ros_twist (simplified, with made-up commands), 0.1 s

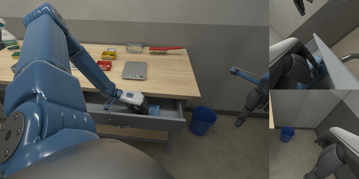R 700 83 1037, 0 0 -100, 100 0 0, 136, tips 21 -16 175, 30 148 177, 6 149 178, -18 150 173, -40 147 146. L 512 497 764, 32 -32 -89, -58 68 -45, 0, tips 23 -58 171, 24 -79 173, 9 -61 102, -14 -57 91, -30 -56 82. Camera 109 70 1496, 46 59 -67, 79 -62 0

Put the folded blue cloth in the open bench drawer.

right_twist: {linear: {x: 0.000, y: 0.001, z: 0.000}, angular: {x: 0.00, y: 0.00, z: 0.00}}
right_gripper: {position: 0.136}
right_thumb: {thumb_x: 0.000, thumb_y: 0.000, thumb_z: 0.000}
right_index: {index_x: 0.000, index_y: 0.000, index_z: 0.000}
right_middle: {middle_x: 0.000, middle_y: 0.000, middle_z: 0.000}
right_ring: {ring_x: 0.000, ring_y: 0.000, ring_z: 0.000}
right_little: {little_x: 0.000, little_y: 0.000, little_z: 0.000}
left_twist: {linear: {x: 0.010, y: -0.004, z: -0.005}, angular: {x: 0.14, y: 0.13, z: 0.00}}
left_gripper: {position: 0.000}
left_thumb: {thumb_x: -0.002, thumb_y: 0.030, thumb_z: 0.016}
left_index: {index_x: -0.004, index_y: -0.028, index_z: 0.014}
left_middle: {middle_x: 0.000, middle_y: -0.001, middle_z: -0.022}
left_ring: {ring_x: 0.001, ring_y: 0.001, ring_z: -0.016}
left_little: {little_x: 0.002, little_y: -0.002, little_z: -0.015}
